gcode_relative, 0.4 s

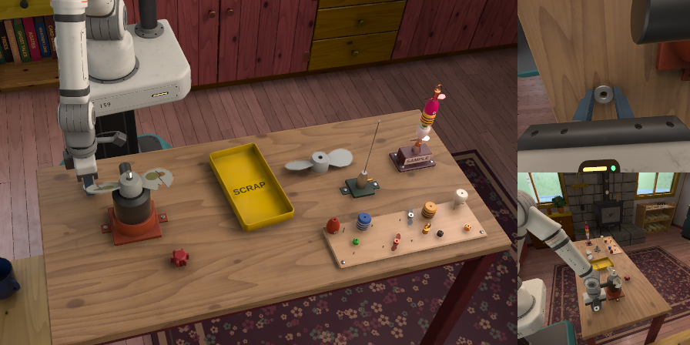R 458 -152 14, 1 0 -100, 100 -7 1, 31. Camera 1519 -212 1176, -61 30 -73, 36 93 7

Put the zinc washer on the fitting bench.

G91 G1 X0.3 Y-0.1 Z-0.3 A0.0 B0.0 C0.0 S46.7
